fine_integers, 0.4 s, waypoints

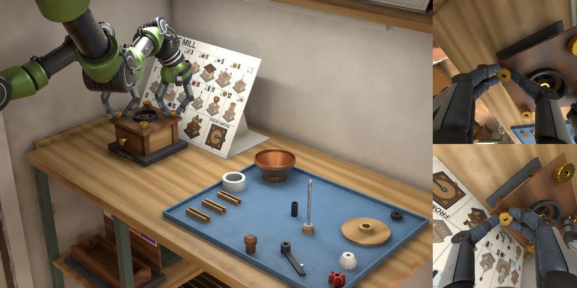R 609 66 125, -13 8 -99, -84 52 15, 14, tips 0 -17 144, 12 14 145, -12 15 145. L 499 175 124, -12 8 -99, 84 -53 -15, 16, tips 0 18 145, 12 -16 146, -12 -16 146. Base. Camera -572 -1283 880, 64 63 -44, 70 -72 -3
60919,6552,12468,14837,-26791,-1955,1435,0,-1686,14413,1151,1440,14546,-1152,1478,14548,49890,17510,12425,-26365,-14532,1084,1623,0,1763,14455,1151,-1574,14583,-1152,-1565,14586,0,0,0

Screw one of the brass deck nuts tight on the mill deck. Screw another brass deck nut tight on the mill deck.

60723,6428,12558,-874,-31343,-2125,0,0,-916,14133,1151,935,14345,-1152,892,14336,49697,17400,12426,-29949,829,-3,0,0,919,14230,1151,-952,14422,-1151,-944,14448,-5,-1,0
